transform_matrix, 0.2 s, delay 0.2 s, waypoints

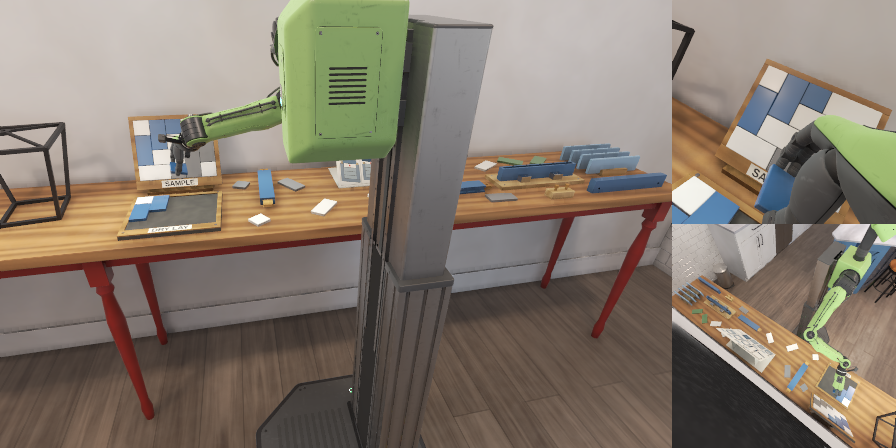R 421 -597 139, 31 -21 -93, 16 -95 27, 45, tips 15 15 124, 24 75 125, 6 75 125, -10 43 56. Base. Camera 185 660 628, -19 -84 -51, -98 21 2
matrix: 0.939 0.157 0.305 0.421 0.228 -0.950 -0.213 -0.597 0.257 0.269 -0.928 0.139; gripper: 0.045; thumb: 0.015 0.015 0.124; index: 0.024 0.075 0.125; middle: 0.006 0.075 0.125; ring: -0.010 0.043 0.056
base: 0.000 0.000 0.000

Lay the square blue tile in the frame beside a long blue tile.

matrix: 1.000 0.005 0.026 0.439 0.006 -0.999 -0.054 -0.598 0.025 0.054 -0.998 0.057; gripper: 0.031; thumb: 0.015 0.030 0.122; index: 0.023 0.069 0.124; middle: 0.006 0.068 0.123
